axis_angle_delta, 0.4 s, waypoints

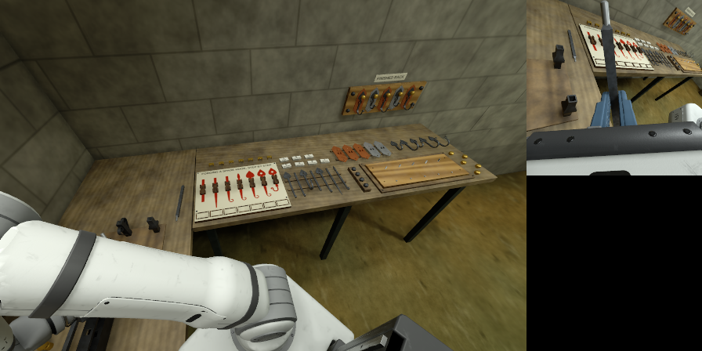R 401 178 211, 23 -88 -41, -72 -44 53, 12. Base. Camera -19 91 774, 48 -53 -70, -74 -67 0

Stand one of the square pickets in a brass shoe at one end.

position: -0.1 -0.1 0.1; rotation: -0.25 0.16 0.96 0.5; gripper: 0.0
base: -6.2 -1.2 14.3
